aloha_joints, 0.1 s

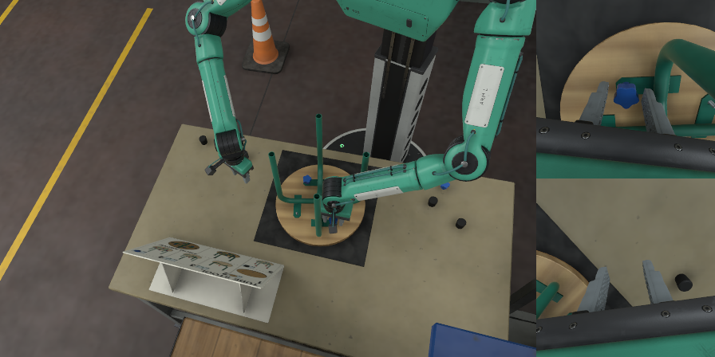R joints 40 41 -80 79 -125 61 52, 514 -285 115, -1 1 -100, -13 -99 -1, 43. L joints 38 15 -88 66 45 -61 79, 476 54 52, 0 -1 -100, 29 -96 1, 42. Torso joints 920. Base. Camera 1001 336 1431, -35 -35 -87, -55 83 -12
[0.665, 0.260, -1.540, 1.160, 0.780, -1.069, 1.386, 0.39, 0.692, 0.712, -1.398, 1.384, -2.174, 1.059, 0.907, 0.39, 0.920, 0.000, 0.000, 0.000]

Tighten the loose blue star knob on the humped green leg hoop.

[0.606, 0.259, -1.441, 1.165, 0.704, -1.097, 1.746, 0.39, 0.692, 0.711, -1.398, 1.382, -2.174, 1.059, 0.906, 0.39, 0.920, 0.000, 0.000, 0.000]
